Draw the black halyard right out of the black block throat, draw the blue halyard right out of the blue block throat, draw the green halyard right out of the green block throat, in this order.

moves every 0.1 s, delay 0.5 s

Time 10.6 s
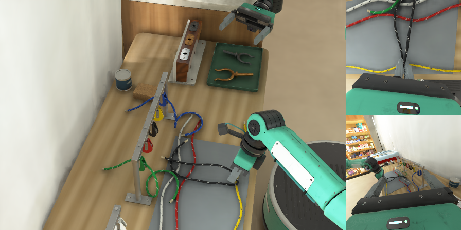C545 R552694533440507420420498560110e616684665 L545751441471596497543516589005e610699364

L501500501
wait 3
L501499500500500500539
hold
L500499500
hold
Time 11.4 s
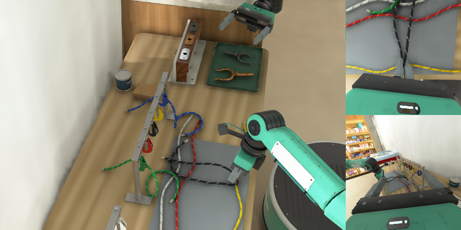C545 R552694533440507420420498560110e616684665 L545752441471596497543516589005e610699364

hold
hold
hold
hold
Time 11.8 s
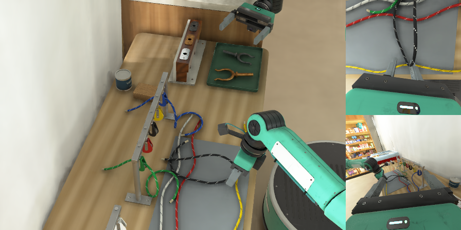C545 R552694533440507420420498560110e616684665 L545752441471596497543516589044e610699364

L504489501
L507477502
L505467507
L500462515
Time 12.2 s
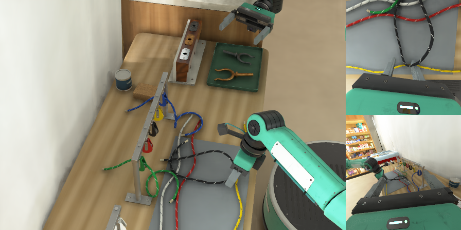C545 R552694533440507420420498560110e616684665 L545752441471596497543516589044e610699364

L487470526501501501500e467508518
L473481535503501502500
L467488540503501501500
L467489540502502501500
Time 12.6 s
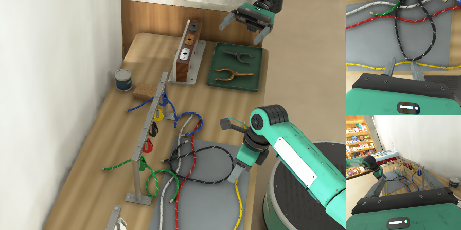C545 R552694533440507420420498560110e616684665 L546745442471596497543516589044e610697364

L467488541502502502500
L468488540503501502500
L468489540503501502500
L468489539502502502500
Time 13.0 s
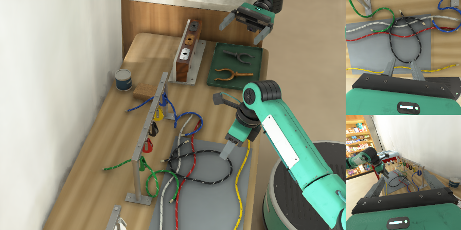C545 R552694533440507420420498560110e616684665 L538734454469595500544514589044e597700371

L469489537502502502500
L471490534503501502500
L478492527
L486494518
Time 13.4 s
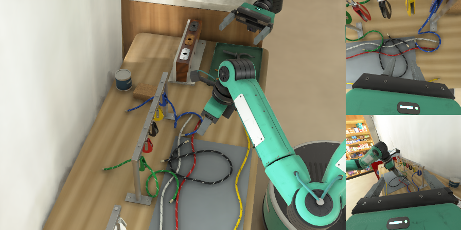C545 R552694533440507420420498560110e616683665 L524729472468595504546512588044e579706388

L493496508501501501500
hold
hold
hold
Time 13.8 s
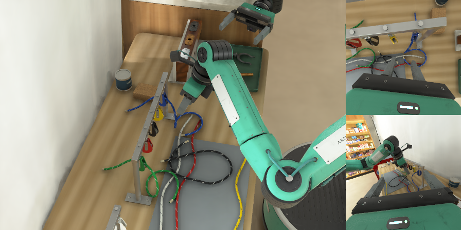C545 R552694533440507420420498560110e616683665 L511725489467594508547510588044e567706404

hold
hold
hold
hold
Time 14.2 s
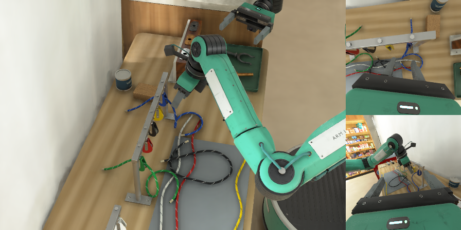C545 R552694533440507420420498560110e616683665 L508724492466594509548509587044e564705409

hold
L499507500500500500496
L496515501500500500493
L494518502
L494518502
L495517501
L495515500
L496514501
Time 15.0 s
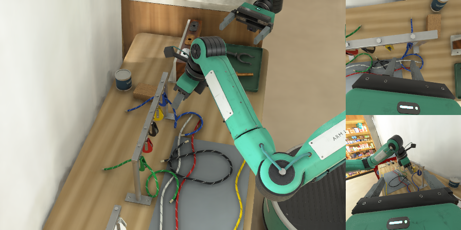C545 R552694533440507420420498560110e616683665 L507727492466594509548509587037e564706408

L497512501
L498506500
hold
L501499500
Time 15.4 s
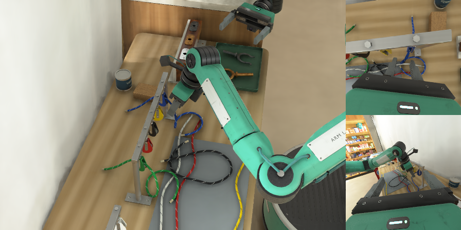C545 R552694533440507420420498560110e616683665 L504735493466594509548509587037e565709409

L501499500501500500463
hold
hold
hold
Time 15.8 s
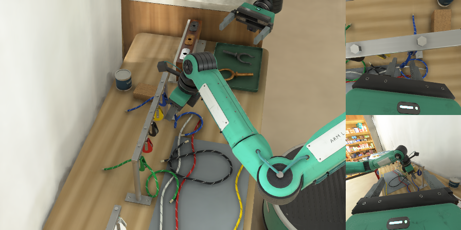C545 R552694533440507420420498560110e616683665 L503739493466594509548509587037e566711410

hold
hold
L510497495499499500500
L521494491499499499500
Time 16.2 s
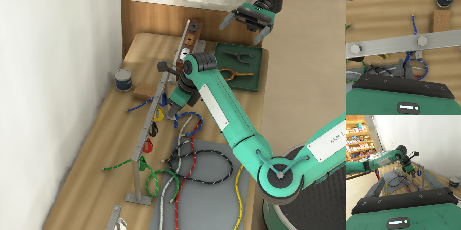C545 R552694533440507420420498560110e616683665 L503739493466594510548508587005e566711410

L531492487
L537491485500500498500
L539490483499499498500
L540490483499499498500
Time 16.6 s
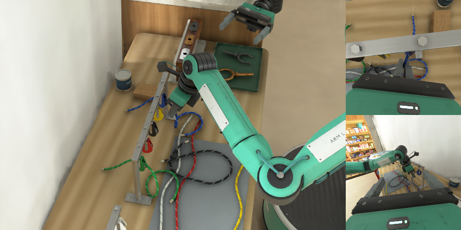C545 R552694533440507420420498560110e616683665 L503739493466594509548509587005e566711410

L540493484499499498500
L540496483499499498500
L538502483499499497500
L534510485
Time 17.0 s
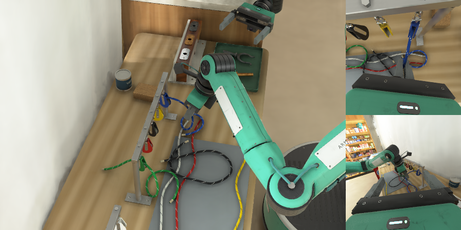C545 R552694533440507420420498560110e616683665 L517736487467594508547509588005e570711402

L530517487499500499500
L525521489499500499500
L520525491
L517527492
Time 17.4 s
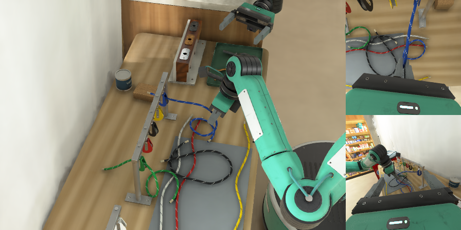C545 R552694533440507420420498560110e616684665 L534734479469595506546509588005e577710393

L514524493499500499500
L510518495
L505510498
hold
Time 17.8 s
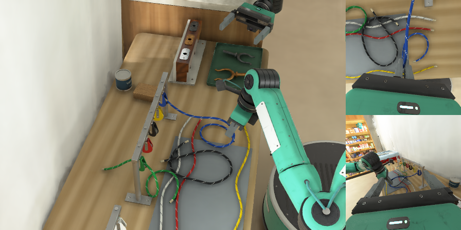C545 R552694533440507420420498560110e616684665 L546742473471596505546509588005e585711385

L501499500
hold
L501499500500500500539
hold
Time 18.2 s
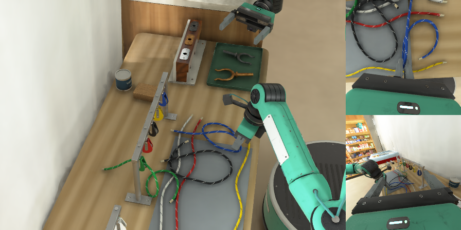C545 R552694533440507420420498560110e616683665 L551751471472596504546509588005e591714381

hold
hold
hold
hold
hold
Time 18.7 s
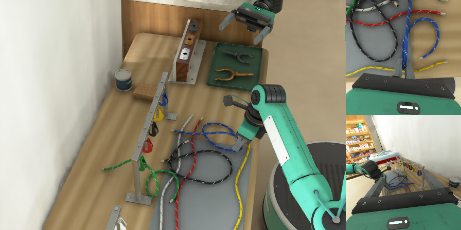C545 R552694533440507420420498560110e616684665 L551752471472596504546509588019e592714380

L503490500
L506479499
L504468495
L498463490
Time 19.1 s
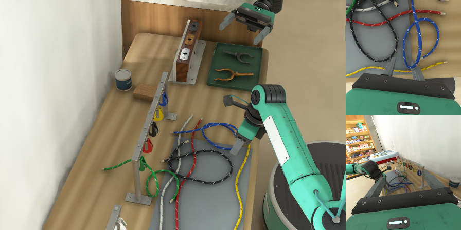C545 R552694533440507420420498560110e616684665 L551752471472596504546509588044e592714380

L484469482499500501500
L469481476498501502500
L460487473497501502500
L459489472497500502500
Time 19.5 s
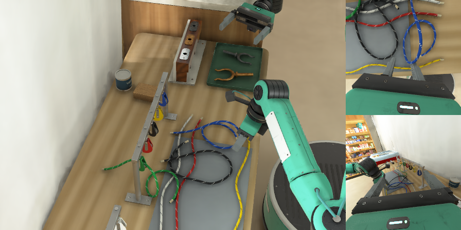C545 R552694533440507420420498560110e616684665 L553746470472596504546509588044e591713380

L460490472498500502500
L459490472498500502500
L459489472498501502500
L459489473498501503500e495491501
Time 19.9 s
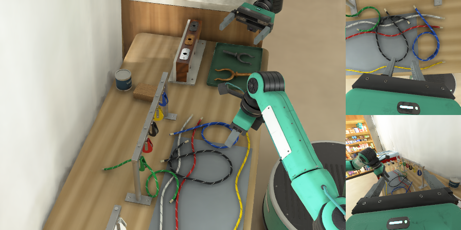C545 R552694533440507420420498560110e616684665 L543734462471596503547512588044e591706377

L460489472497500503500
L460489473497500502500
L462490475498501502500
L466492477498501502500
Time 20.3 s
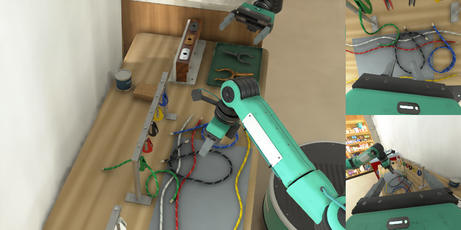C545 R552694533440507420420498560110e616684665 L524730450469595500547516587044e591702375

L473493481498500502500
L482495488
L492496495
L498498499499500501500
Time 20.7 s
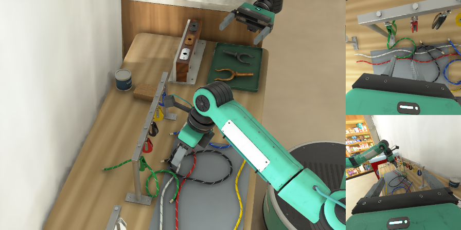C545 R552694533440507420420498560110e616683665 L505726438466594497547520586044e589698377

L501499500
hold
L501500500500500501495
L498506500
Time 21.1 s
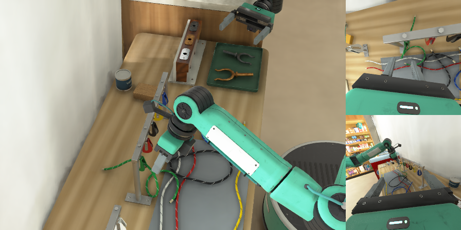C545 R552694533440507420420498560110e616683665 L495724431465593496547522585044e585697379

L496512499
L494516499
L494516499
L495516499
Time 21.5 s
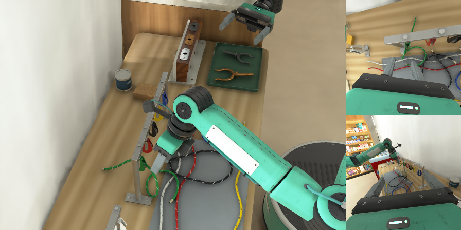C545 R552694533440507420420498560110e616683665 L494724431464593495547523585044e585697379

L495515499500500500497
L495513499
L496511500
L499506500
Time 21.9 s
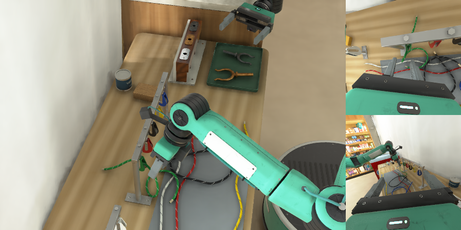C545 R552694533440507420420498560110e616683665 L492730431464593495547523585039e585699379

hold
hold
L501499500500500500464
hold
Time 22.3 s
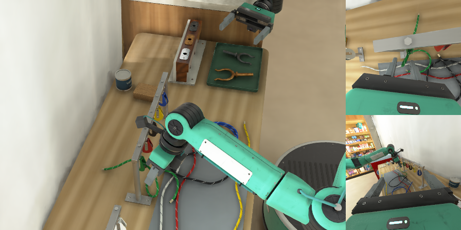C545 R552694533440507420420498560110e616683665 L489736430464593495547523585036e585701381

hold
L501498501
hold
hold
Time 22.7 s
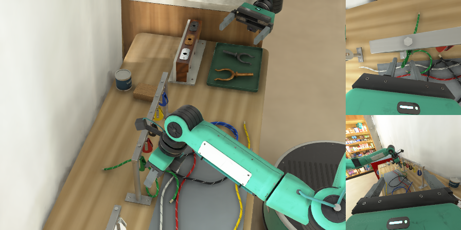C545 R552694533440507420420498560110e616683665 L489737430464593495547523585035e585702381

hold
hold
hold
hold
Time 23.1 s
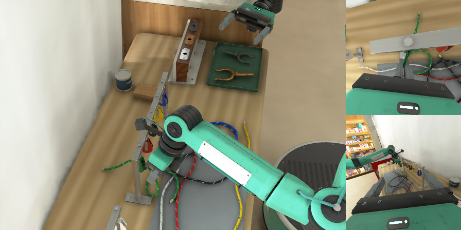C545 R552694533440507420420498560110e616683665 L489737430464593495547523585005e585702381

hold
L510497497500499500500
L521495493
L531493489500498499500
L537491487
L539491485500498498500
L539492485500498498500
L540495485500498498500
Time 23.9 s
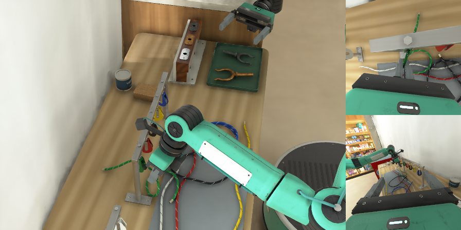C545 R552694533440507420420498560110e616683665 L491737430464593495547523586005e586702380

L540498486500498498500
L537505486501498498500
L534511487
L529517489500499499500
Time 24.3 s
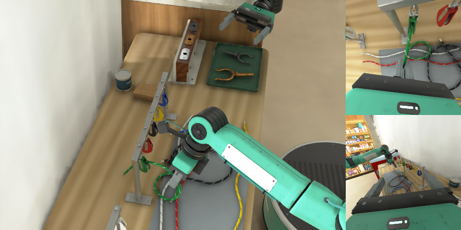C545 R552694533440507420420498560110e616684665 L505734424465594494545522587005e597698371

L524521490
L520525492
L517526494
L514523495500500499500
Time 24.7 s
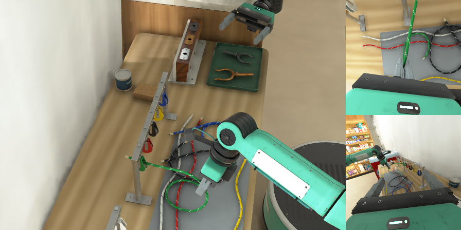C545 R552694533440507420420498560110e616684665 L522734417468594493542521588005e611691362

L510517496
L506509498
hold
hold
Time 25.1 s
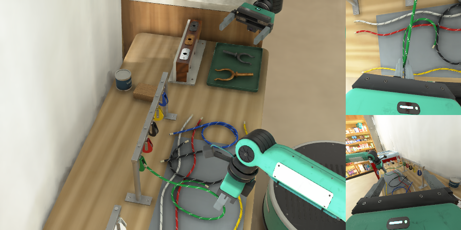C545 R552694533440507420420498560110e616684665 L533743412469595493542521588005e622685357

hold
L500499500500500500539
hold
hold
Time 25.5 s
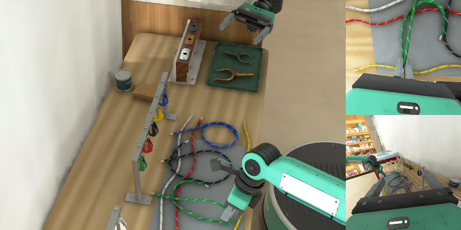C545 R552694533440507420420498560110e616684665 L537751410470595493542520589005e625683356

hold
L502496501
L505487502
L508476502500500501507
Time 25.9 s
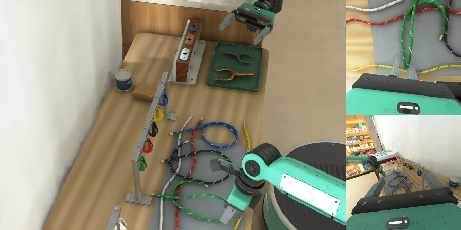C545 R552694533440507420420498560110e616684665 L537752410470595493542520589030e625683356

L510463503
L511453503500500500540
L509450503500500499540
L506454502500500499538
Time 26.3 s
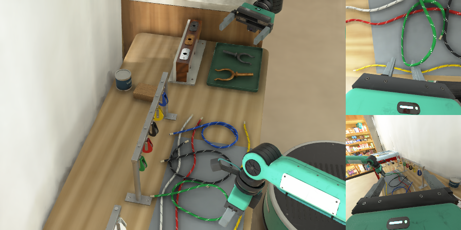C545 R552694533440507420420498560110e616684665 L538751410470595493542520589044e625683356

L504464501500500500500
L502476500
L501488500
L501496501
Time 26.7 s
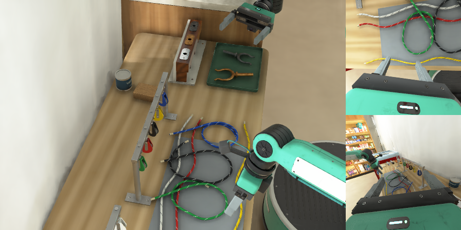C545 R552694533440507420420498560110e616684665 L541734411469595493542520589082e629678355

hold
hold
hold
hold
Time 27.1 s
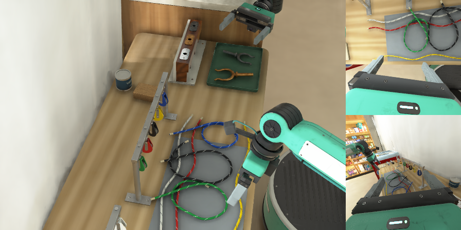C545 R552694533440507420420498560110e616684665 L542720412469595493542520589110e630676355

hold
hold
hold
hold
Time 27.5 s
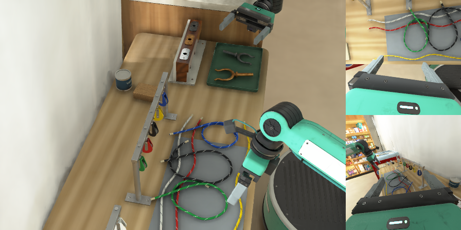C545 R552694533440507420420498560110e616684665 L542720412469595493542520589110e630676355

L501499500
hold
hold
hold
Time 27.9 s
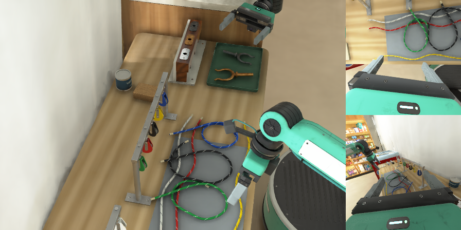C545 R552694533440507420420498560110e616684665 L542720412469595493542520589110e630676355

done
